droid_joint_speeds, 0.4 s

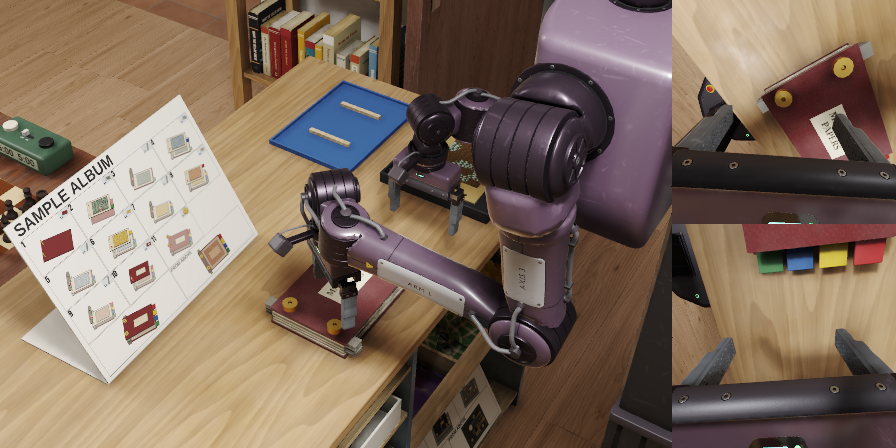R joints -7 -4 -1 101 -50 -96 -41, 389 -146 83, 0 0 -100, 100 0 0, 110. L joints -8 -9 1 107 -45 -102 -81, 388 141 118, 0 0 -100, 83 -56 0, 110. Torso joints 926. Base. Camera -229 1032 1204, 43 -62 -65, -83 -56 0

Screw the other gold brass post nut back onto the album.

done
